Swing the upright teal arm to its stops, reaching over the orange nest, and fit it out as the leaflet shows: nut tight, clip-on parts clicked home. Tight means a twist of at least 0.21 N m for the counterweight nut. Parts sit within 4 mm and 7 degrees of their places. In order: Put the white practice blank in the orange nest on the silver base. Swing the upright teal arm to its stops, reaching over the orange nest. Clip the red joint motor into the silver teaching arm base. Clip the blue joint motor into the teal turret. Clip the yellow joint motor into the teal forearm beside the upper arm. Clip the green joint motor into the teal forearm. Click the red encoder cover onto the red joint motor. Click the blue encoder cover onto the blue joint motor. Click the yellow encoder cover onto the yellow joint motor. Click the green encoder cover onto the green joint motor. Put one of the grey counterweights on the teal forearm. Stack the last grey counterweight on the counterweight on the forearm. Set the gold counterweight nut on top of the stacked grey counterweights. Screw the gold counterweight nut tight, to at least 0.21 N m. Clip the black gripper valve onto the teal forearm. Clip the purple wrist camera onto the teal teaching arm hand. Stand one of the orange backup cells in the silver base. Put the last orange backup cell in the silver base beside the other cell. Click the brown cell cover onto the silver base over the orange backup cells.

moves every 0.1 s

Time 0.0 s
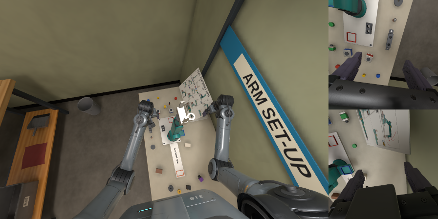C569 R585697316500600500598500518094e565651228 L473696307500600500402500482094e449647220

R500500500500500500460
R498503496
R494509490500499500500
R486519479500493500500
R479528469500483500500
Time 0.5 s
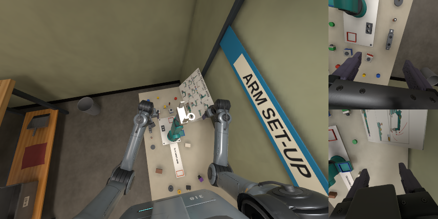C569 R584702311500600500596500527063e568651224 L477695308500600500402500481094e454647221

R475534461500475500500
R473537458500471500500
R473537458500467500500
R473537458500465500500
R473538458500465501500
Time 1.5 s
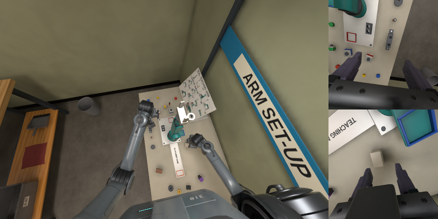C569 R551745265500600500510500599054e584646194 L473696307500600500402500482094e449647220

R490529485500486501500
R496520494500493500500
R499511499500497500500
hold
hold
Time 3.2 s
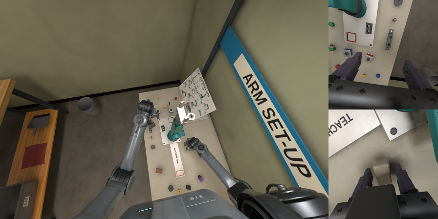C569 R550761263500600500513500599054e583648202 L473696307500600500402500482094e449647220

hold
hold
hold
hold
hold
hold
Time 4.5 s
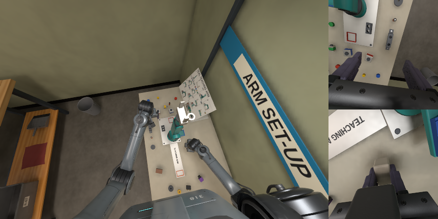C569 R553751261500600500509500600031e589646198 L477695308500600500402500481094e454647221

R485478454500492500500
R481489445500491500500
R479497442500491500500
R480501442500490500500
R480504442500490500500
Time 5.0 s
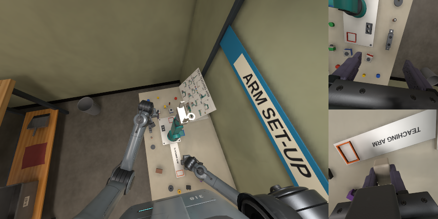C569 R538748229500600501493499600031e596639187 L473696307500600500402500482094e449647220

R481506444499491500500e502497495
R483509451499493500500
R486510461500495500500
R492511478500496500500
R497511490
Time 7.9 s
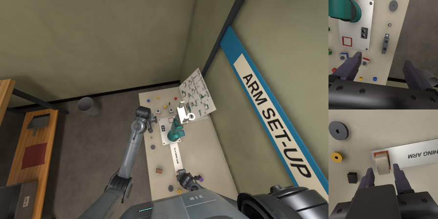C569 R535746210500600500481500598045e602637187 L472699298500600500402500481094e451650210

R500450499 L475521449
R500461500 L475521448
R500475501e509497505 L475521448
R500487500e503499502 L477519452
L480516459
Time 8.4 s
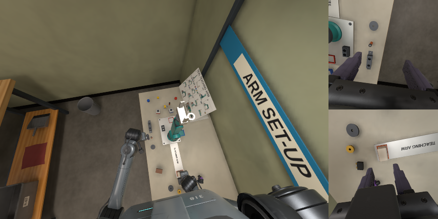C569 R530728208500600500482500598045e606634187 L454711269500600500402500482094e440650180

L485512469
L490508480
L495504490
L498502497
hold
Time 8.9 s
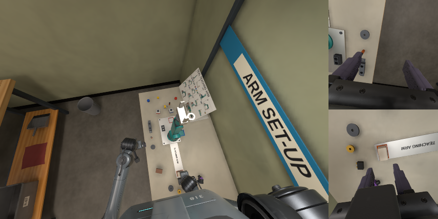C569 R530728208500600500482500598045e606634187 L449715259500600500402500482094e440648170

hold
hold
B499501498
B498503494
B495506488
B492510480
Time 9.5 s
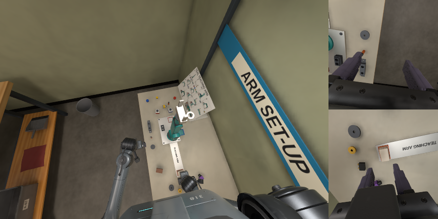C569 R530728207500600500483500598045e606634187 L450715259500600500401500483094e439648170

B490513473
B488516467
B486520461
B483523455
B481526450
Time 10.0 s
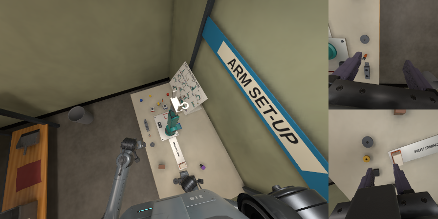C569 R533728206500600500483500598045e609634188 L452714258500600500401500483094e443647169

B480528445
B479530440
B477533435
B475536431
B474538427
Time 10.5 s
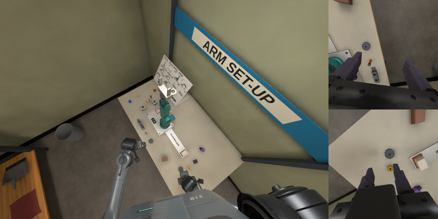C569 R531730212500600500483500599045e608636195 L451717265500600500401500484094e442650176

B473539424
B473540422
B472541420
B472542419
B471542418
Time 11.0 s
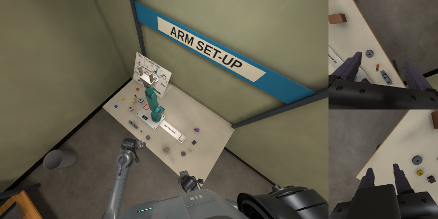C568 R531730206500600500484500599045e608636189 L452716258500600500401500484094e442650170

B471543417
B471543417
B471542418
B472541419
B473541421
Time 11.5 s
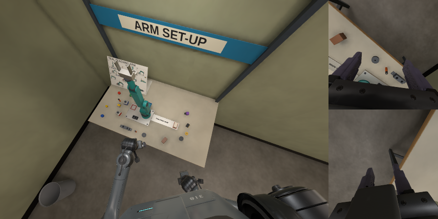C568 R533729210500600500483500599045e610635194 L453715263500600500401500483094e444649174

B473540424
B474538427
B475535430
B476533433
B477532438
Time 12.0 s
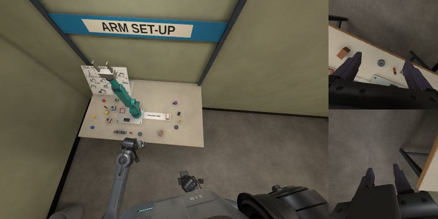C569 R531729205500600500483500599045e608635188 L451716258500600500401500484094e442649169

B479530443
B481526448
B483523453
B485520459
B487518465
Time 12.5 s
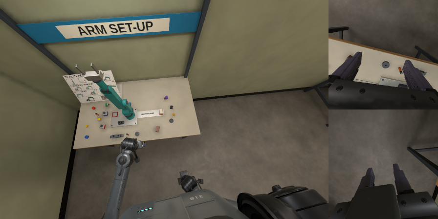C569 R532728209500600500482500598045e609634191 L452714260500600500402500482094e443648171

B490515471
B492511478
B494507485
B496504491
hold
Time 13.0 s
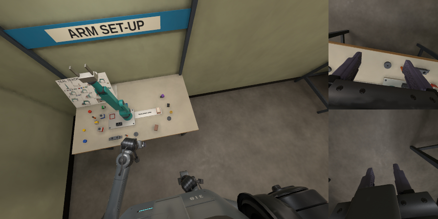C569 R530728209500600500481500598045e606634190 L449715260500600500402500481094e440648170

hold
hold
hold
hold
R500501500 L500501500
R500506500e500506500 L500506500e500506500
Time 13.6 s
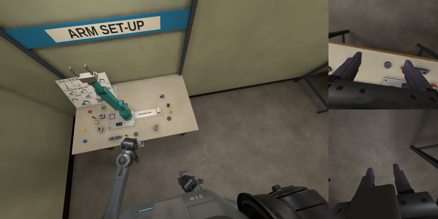C569 R530729209500600500481500598045e606634189 L449715260500600500402500481094e440648170

R500513500e500514500 L500513500e500514500
R500519500e500520500 L500519500e500520500
R500524500e499521499 L500524500e500521500
R500526500e498521499 L500526500e500521501
R500523500e499520499 L500522500e500520500
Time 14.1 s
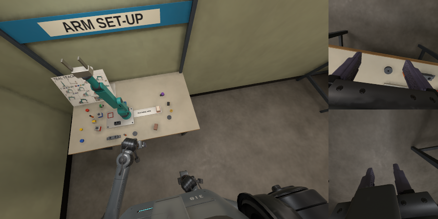C569 R534732209500600500480500598045e609635190 L452718259500600500402500480094e444649170

R500521500e500520499 L500520501e500520500
R500520500e501520500 L500520500e500520500
R500519500e501520500 L500520500e500520500
R500519500e501520500 L500519500e500520500
R500520500e500520500 L500520500e500520500
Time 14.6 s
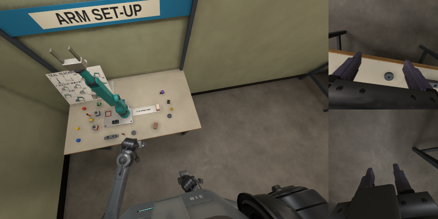C569 R533730209500600500481500598045e608633188 L452716260500600500402500482094e442647171

R500518500e501520501 L500518500e500520500
R500513500e503520503 L500514500e501520499
R500507500e502512502 Le501512499
hold
R500500500
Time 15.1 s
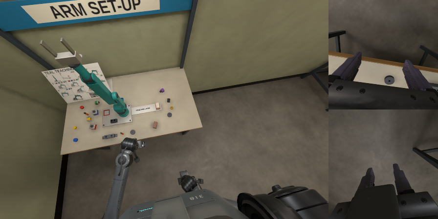C568 R534727209500600500481500598045e610634190 L453714260500600500402500481094e444647170

hold
L500501500
L500501500500500500468
L500502503501500500500
L499503507504500501500
L497506524514501504500
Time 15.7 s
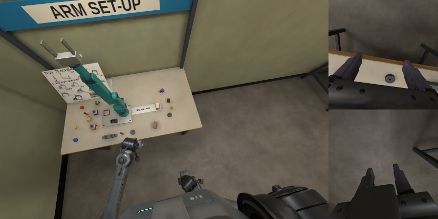C568 R534728209500600500481500598045e610634190 L453715262499600505402500481084e442647170

L495508544525503507500e441496514
L492504554532505507500e435492521
L490498554534509506500e448490520
L489487549535513504500e461488510
L488475545535516501500e468487502
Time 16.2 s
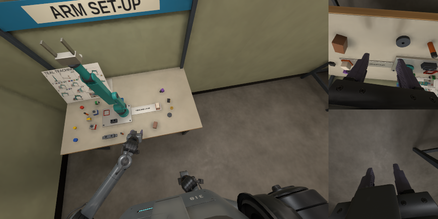C568 R534727209500600500481500598045e610634190 L448713290495579561400497496062e414643179

L485462539533518498500e464482498
L484452533531520494500
L482444525529522491500
L480440519526523488500
L478438514523522486500
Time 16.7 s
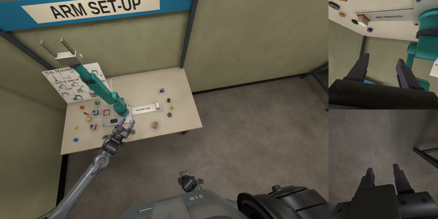C568 R534728209500600500481500598045e610633190 L438685304533535588406504534062e393630179

L475439511521521485500
L472441508517520484500
L469442507514520483500
L465445507510519483500
L461448508506518483500
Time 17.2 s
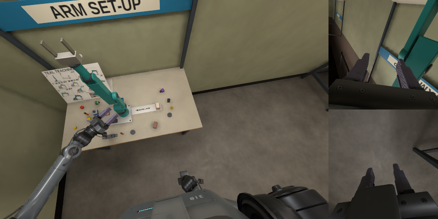C568 R534728209500600500481500598045e610633190 L421654308568497573428517567062e379618185

L460450509504517483500
L460451510502516484500
L462450512502514486500
L465448514504513489500
L470446517507513492500
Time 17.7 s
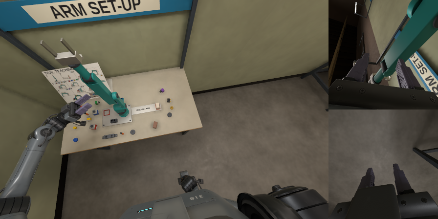C568 R534728209500600500481500598045e610633190 L401627315582474551455528585062e374611203

L475444519509512494500
L481442521512511496500
R500500500 L487443521514511498500
L495443522514511498500
L501443521514510498500
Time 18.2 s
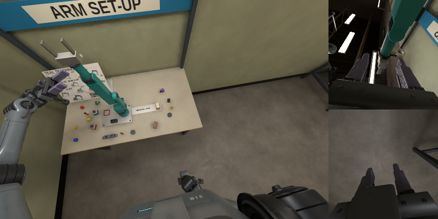C568 R534728209500600500481500598045e610634190 L393595326588460525476508597062e375597229

L508455517511507499500
L512471511506504499500
L511485505503502499500
L508493502
L504498501
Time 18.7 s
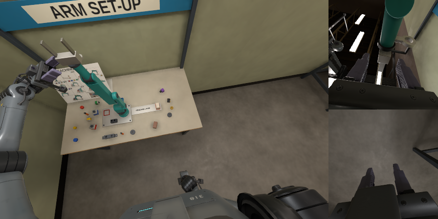C568 R534728209500600500481500598045e610634190 L398584330589458516482500598062e378591238

hold
hold
L504498502
L510495503
L519491505500499500500
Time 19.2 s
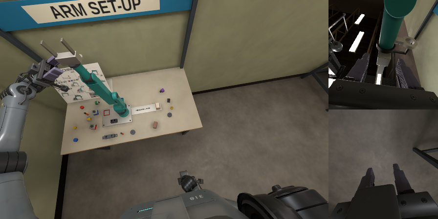C568 R534728209500600500481500598045e610634190 L401582331589457516482500598062e378592238

L526488506
L526488505499499500500
L522489504
L515492503
L509495502
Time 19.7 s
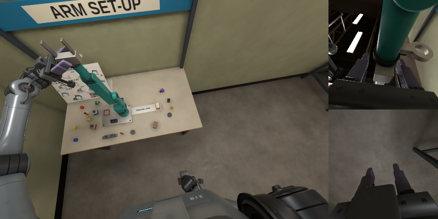C568 R534728209500600500481500598045e610634190 L413576334589458518481500598062e378595236

L504498501
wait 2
L500500500500500500460
L500500500500500500460
L500500500500500500460
hold
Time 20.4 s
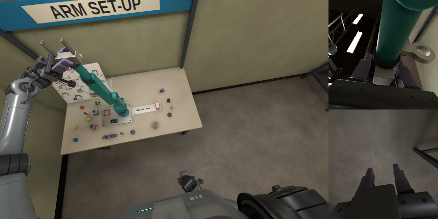C568 R534728209500600500481500598045e610634190 L413576334589458518481500598045e378595236

L500500500500500500463
hold
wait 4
L500500501500497500500
L500500501500492500500
L500501502500483500500
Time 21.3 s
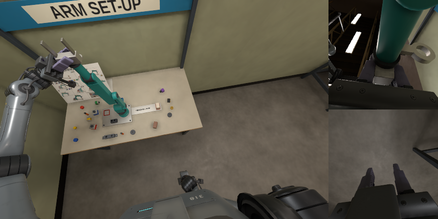C568 R534728209500600500481500598045e610634190 L413576334588458522476500597034e378597234

L500501503500477500500e495530460
L500501503500474500500
L499501503500472500500
L499501503500471500500
L499501503500472500500
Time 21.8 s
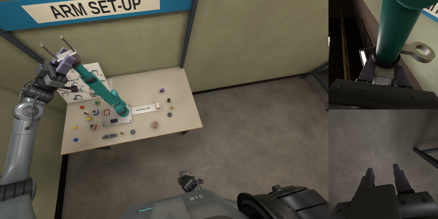C568 R534727209500600500481500598045e610634190 L413576335569458559435500576034e376610214

L498500503500472499500
L498500503500472499500
L498500503501472499500
L498500503501472499500
L498500502501472499500
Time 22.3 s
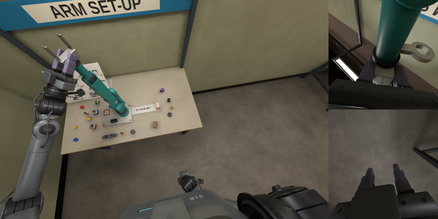C568 R534727209500600500481500598045e610633190 L411576336532458585406499535034e380619202

L497500502501472499500
L497500502501472499500
L497500502501473499500
L497500502501477498500
L498500501501481498500
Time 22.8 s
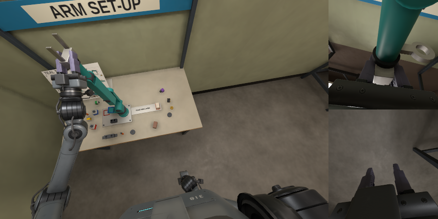C568 R534727209500600500481500598045e610634190 L410576336490458590401499488034e395632206

L498500501501487499500
L500500501501492499500
L504500502500495501500
L510501504499496504500e507502508
L521502507498496509500e506501511
